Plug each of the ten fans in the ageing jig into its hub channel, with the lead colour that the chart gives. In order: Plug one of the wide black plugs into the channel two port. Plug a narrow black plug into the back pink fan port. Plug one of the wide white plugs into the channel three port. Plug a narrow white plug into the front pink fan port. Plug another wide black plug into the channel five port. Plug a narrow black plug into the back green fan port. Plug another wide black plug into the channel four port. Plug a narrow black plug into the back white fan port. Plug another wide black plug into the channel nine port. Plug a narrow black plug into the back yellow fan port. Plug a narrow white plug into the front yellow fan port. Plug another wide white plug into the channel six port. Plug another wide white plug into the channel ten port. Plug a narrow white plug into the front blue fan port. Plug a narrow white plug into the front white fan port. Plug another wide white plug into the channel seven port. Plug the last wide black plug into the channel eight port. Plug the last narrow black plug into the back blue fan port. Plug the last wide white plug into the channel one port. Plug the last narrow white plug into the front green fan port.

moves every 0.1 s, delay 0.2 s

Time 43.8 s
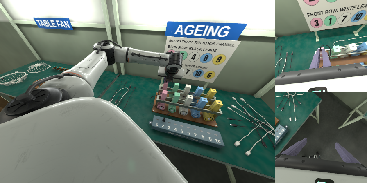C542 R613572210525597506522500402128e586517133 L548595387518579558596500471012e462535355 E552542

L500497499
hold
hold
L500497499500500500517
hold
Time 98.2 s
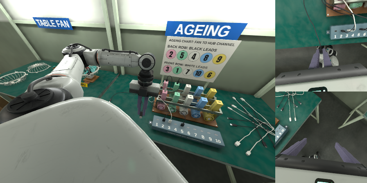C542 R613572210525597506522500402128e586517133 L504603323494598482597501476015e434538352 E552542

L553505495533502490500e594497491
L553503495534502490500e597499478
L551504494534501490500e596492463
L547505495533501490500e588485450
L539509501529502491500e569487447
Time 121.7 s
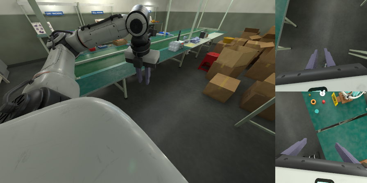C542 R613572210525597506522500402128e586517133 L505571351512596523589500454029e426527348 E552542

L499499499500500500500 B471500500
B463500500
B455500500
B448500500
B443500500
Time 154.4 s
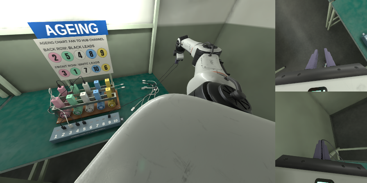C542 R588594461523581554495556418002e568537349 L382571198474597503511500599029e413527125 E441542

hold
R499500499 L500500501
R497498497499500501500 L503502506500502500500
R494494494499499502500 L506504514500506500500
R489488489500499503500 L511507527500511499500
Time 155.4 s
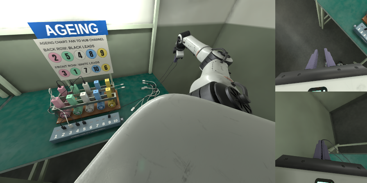C542 R581586454517582555493556418002e578543343 L389575215477597508533500594029e405524136 E441542

R471482474498499505500 L524514558500522499500
R469485474498498505500e504507495 L524514558501522499500e487497552
R468486474498498505500e503506496 L525514557501522499500
R469487474498499504500e502504497 L525514556500522499500
R471489476498499503500e501501499 L524514557500522499500
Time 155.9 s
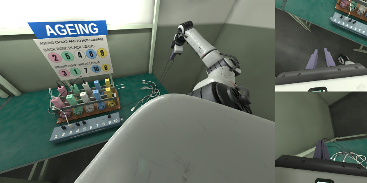C542 R566575439508583555490555417002e584548337 L403583247483597515569501573029e394520164 E441542

R475491479498499503500e500501500 L523514556500521500500
R482494485498499503500 L521513550501517500500
R488496491 L518511543501513500500
L512507531501509500500
R498500499 L507504519501505500500
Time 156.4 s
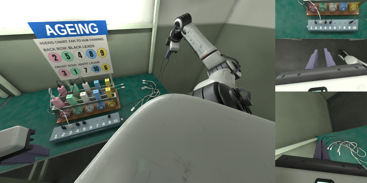C542 R552568428502585553488553416002e585549336 L416591276491598518591500541029e394522194 E441542

L502501509
hold
hold
hold
hold
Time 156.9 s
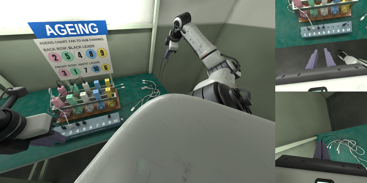C542 R550568427501585553488553416002e585549336 L420593286493598519595500533029e396524203 E441542

hold
R499500500
R498500500 B500500499
L501500500 B501500498
R499500500 L501500501 B501500497
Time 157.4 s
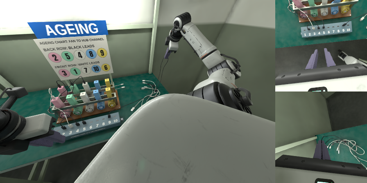C542 R550568427501585553488553416002e585548336 L420593286493598520594500533029e396524203 E441542

R499500500500499500500 L501500502500501500500 B501500496
R498500500 B501500495
R496500500500499501500 L501500501 B502500495
R494500500 L501500501 B502500494
R493500500500499500500 L501501501 B502500493
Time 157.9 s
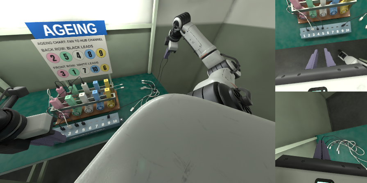C542 R549568427501585553489553416002e584548337 L420593287493598520595500532029e396525204 E441542

R493500500 L501500501 B502500492
R493500501500498500500 L501500501500501500500 B502500491
R492500501 L501500502 B502500491
R490500500500498500500 B503500490
R489500500 L501500501 B503500489
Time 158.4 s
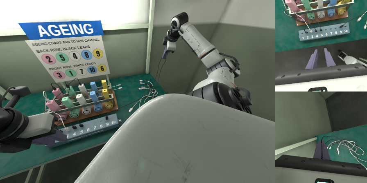C542 R546568427499585553491553415002e584547337 L421593287493598520595500531029e397525204 E441542

R489500501500498500500 B503500488
R488500501500498500500 L501500501 B504500488
R487500500500498500500 L501500501 B504500487
R486500500500497500500 L500500502500501500500 B504500486
R486500500500497500500 L501500501 B504500485
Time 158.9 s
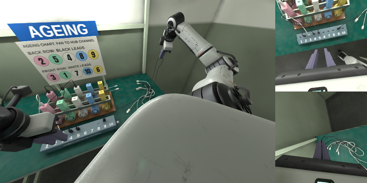C542 R540568427498585553493553415002e582546339 L421593288493598520595500531029e397525205 E441542

R485500500500497500500 L502500501 B504500485
R483500500500497501500 B504500484
R482500499500497501500 L500500501 B504500483
R481499499500497500500 B505500483
R481499500500497500500 L501500501 B505500483
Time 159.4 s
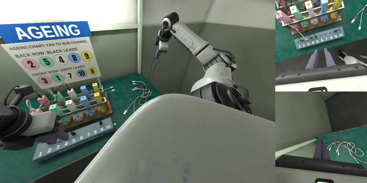C542 R531568427495585553498553415002e580544341 L422593288494598520595500530029e397525206 E441542

R480500499500497500500 B505500482
R480501498500496500500 L501500501500501500500 B505500481
R480500498500496500500 B506500480
R479500498500496500500 L500500501 B506499480
R478500498500496500500 L500500501 B506499480
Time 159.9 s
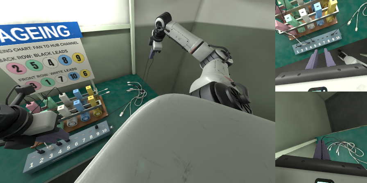C542 R521568426491585552503553415002e577541344 L422593289494598520595500530029e397525206 E441542

R477500497500496500500 B505500479
R476500496500496501500 B505500478
R475499495500496501500 L500500500 B506500478
R476500496500496500500 L500500501 B507500478
R475500495500495500500 L500500501 B506500478
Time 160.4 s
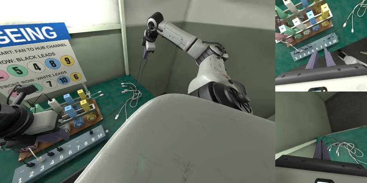C542 R508568425487585551510553416002e572538347 L422593289494598520596500529029e397525207 E441542

R474500494500495500500 B506500477
R475499494500496500500 L501499500500501500500 B506500477
R475500494500496500500 L501500501 B507500477
R474500494500495500500 B507500476
R474500493500495500500 B507500476
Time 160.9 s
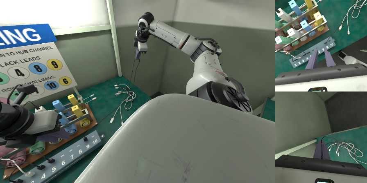C542 R494568422483585550517553417002e566534351 L422593289494598520596500529029e397525207 E441542

R474500492500495501500e488490503 B506500476
R473500491500495501500 L500500501 B506500476
R474499491500495500500 B507500475
R474501490500495499500 B507499475
R473500490500495500500 B507499476
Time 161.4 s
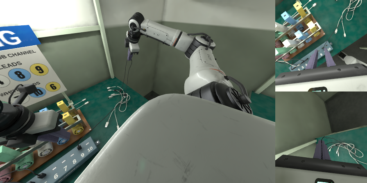C542 R479568418478585549524553419002e559530353 L423593290494598520596500529029e398525207 E441542

R473500489500495501500 B507500476
R473499488500495501500 B507500475
R474499488500495500500 B507500475
R475501488499495500500 B507500475
R474501487500495500500 B506500475
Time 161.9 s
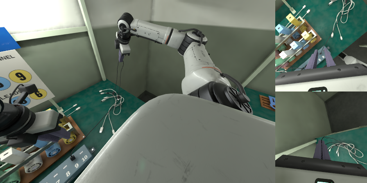C542 R464568412474585547532553421002e551527356 L423593290494598520596500529029e398525207 E441542

R474499486500495500500 B506500476
R475499486500495500500 B507500476
R475500486500495500500 B507500476
R475500486500495500500 B507500476
R476500486500496500500e483493500 B507500476
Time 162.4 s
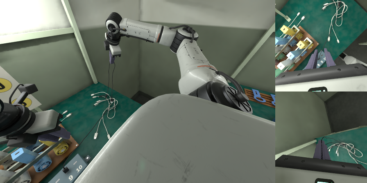C542 R450568405470585543539553425002e542524357 L423593290494598520596500529029e398525207 E441542

R477500485500496500500e485492499 B506500476
R477500485500495501500 B506499477
R477499484500495501500 B506499477
R477500484500495500500 L500500500 B506500477
R478500484500495500500 L499500499 B506500477
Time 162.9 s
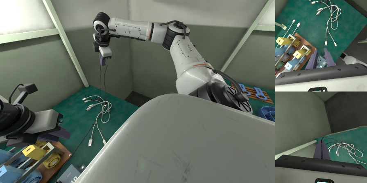C542 R437568397466585541546553429002e533521357 L423593290494598520596500529029e398525207 E441542

R479500482500495500500 L499500498 B507500478
R480500483500496500500 L500500499 B506500479
R479500484500496500500 B506500479
R480499483500495500500 L500500499500499500500 B506500479
R482500484500495500500 B506500479
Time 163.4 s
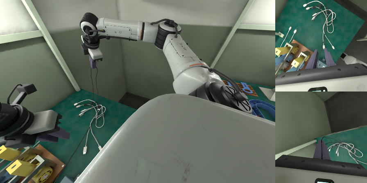C542 R424568387463585538552553433002e524519356 L422593289494598520596500529029e398525207 E441542

R482501484500496500500 L499500500 B505500480
R483500484500496500500 B505500481
R483499483500496500500 L499500499 B505500482
R483500484500496501500e488495496 B505500482
R485500485500497501500 L500500499 B505500482
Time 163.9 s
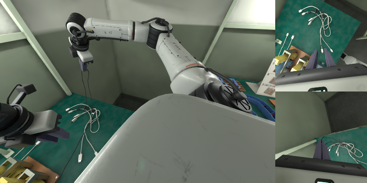C542 R414568378460585534558553438002e516518355 L422593289494598520596500529029e397525207 E441542

R486499485500497500500 L500500499 B505500483
R486500485500496500500 B505500483
R486501485500496500500 L499500499 B504500484
R487500485500497500500 L499500499500499500500 B504500485
R488499486500497500500 B504500486
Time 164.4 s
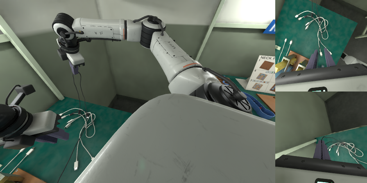C542 R405568370457585532562553442002e509517352 L422593289494598520596500529029e397525206 E441542

R488500486500497500500 L499500499 B504500486
R489501487500497500500 B504500487
R490500487500497500500 L500500499 B503500488
R491500488500497500500 L500500499 B503500488
R492500488500497500500 L499500499 B503500489
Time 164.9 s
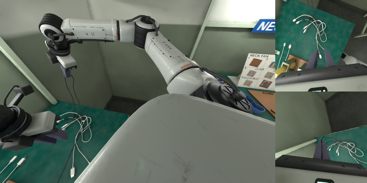C542 R398568362456585529565553446002e503516350 L421593288493598520595500530029e397525206 E441542

R492500490 L499500499500499500500 B503500490
R492500490499498500500 L499500499 B502500491
R492500490500498500500 B502500491
R494500492500498500500 L500500499 B502500492
R494500492500498500500 L499500499 B502500493
